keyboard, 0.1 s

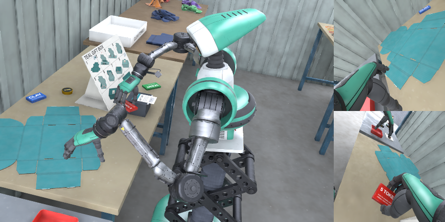R -87 771 1354, -1 100 -3, -68 -3 -74, 45, tips 16 13 124, 21 73 125, 4 73 125, -13 72 121, -28 90 109. L -192 754 937, 0 100 0, 99 0 -17, 96, tips 15 12 123, 21 -106 124, 4 -106 125, -13 -107 122, -28 -104 102. Base. Camera 1683, 6 50 86, 99 -12 0

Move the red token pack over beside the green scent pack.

R> d6 r4 w19 k1 q2 x15
